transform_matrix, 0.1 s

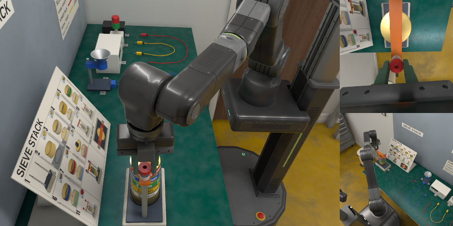R 496 513 1072, 0 0 -100, -100 -8 0, 29. Base. Camera 485 902 1602, -7 -73 -68, -100 3 6
matrix: 0.082 -0.997 0.002 0.496 -0.997 -0.082 0.002 0.513 -0.002 -0.002 -1.000 1.072; gripper: 0.029
base: 0.000 0.000 0.000

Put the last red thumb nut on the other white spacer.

matrix: 0.082 -0.997 0.002 0.495 -0.997 -0.082 0.003 0.512 -0.002 -0.002 -1.000 1.067; gripper: 0.000
